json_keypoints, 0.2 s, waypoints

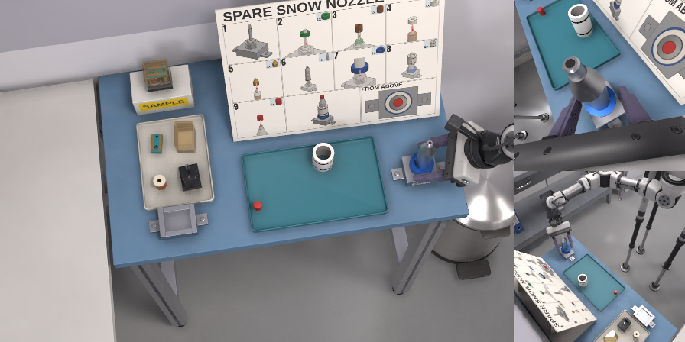R 716 -279 915, 31 61 -73, 89 -46 0, 57. Camera 218 137 2465, 35 -6 -94, -28 -96 -4
{"arm": {"points": [679.1, -351.6, 1002.3, 682.1, -260.9, 914.6, 750.9, -296.4, 914.5]}}

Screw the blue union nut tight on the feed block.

{"arm": {"points": [694.0, -356.6, 1001.9, 680.1, -267.2, 914.2, 754.0, -288.9, 914.1]}}
